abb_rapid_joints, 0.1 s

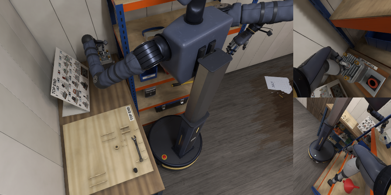R joints 72 143 -118 115 124 -70 -132, 18 -465 243, 0 0 -100, 13 99 0, 96, tips 15 -12 123, 21 106 124, 4 106 125, -13 107 122, -28 104 102. L joints 37 35 -29 78 62 -67 -29, 614 256 203, -2 -1 -100, -73 68 1, 0, tips 14 -40 124, 15 -62 126, 7 -44 66, -10 -40 59, -21 -40 54. Torso joints 932. Base. Camera -417 558 1135, 47 -30 -83, -58 -81 -4
T_ROB_R: MoveAbsJ [72.0,142.9,-118.0,115.3,123.6,-69.7,-132.1], vmax, fine, tool0;
T_ROB_R: g_MoveTo 96.0;
T_ROB_R: Set_thumb [15.0,-12.0,123.1];
T_ROB_R: Set_index [21.1,105.7,124.2];
T_ROB_R: Set_middle [4.0,106.2,125.3];
T_ROB_R: Set_ring [-12.5,106.7,121.6];
T_ROB_R: Set_little [-28.1,104.4,102.2];
T_ROB_L: MoveAbsJ [36.8,35.2,-28.6,78.4,62.4,-67.3,-28.9], vmax, fine, tool0;
T_ROB_L: g_MoveTo 0.0;
T_ROB_L: Set_thumb [13.9,-39.7,123.8];
T_ROB_L: Set_index [15.3,-61.6,125.9];
T_ROB_L: Set_middle [6.8,-43.8,66.3];
T_ROB_L: Set_ring [-9.8,-40.3,59.1];
T_ROB_L: Set_little [-21.3,-40.1,53.6];
Set_torso [932.0];
Set_base [0.0,0.0,0.0];

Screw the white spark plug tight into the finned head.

T_ROB_R: MoveAbsJ [72.0,143.0,-118.0,115.1,123.6,-69.8,-132.3], vmax, fine, tool0;
T_ROB_R: Set_thumb [14.9,-11.9,123.1];
T_ROB_R: Set_index [21.1,105.6,124.3];
T_ROB_R: Set_middle [3.9,106.2,125.3];
T_ROB_L: MoveAbsJ [46.6,34.5,-36.8,64.0,80.7,-75.7,-60.6], vmax, fine, tool0;
T_ROB_L: g_MoveTo 0.5;
T_ROB_L: Set_thumb [16.6,-48.7,121.2];
T_ROB_L: Set_index [17.2,-49.0,122.2];
T_ROB_L: Set_middle [6.8,-43.8,64.3];
T_ROB_L: Set_ring [-9.8,-41.5,57.0];
T_ROB_L: Set_little [-21.3,-41.1,51.6];
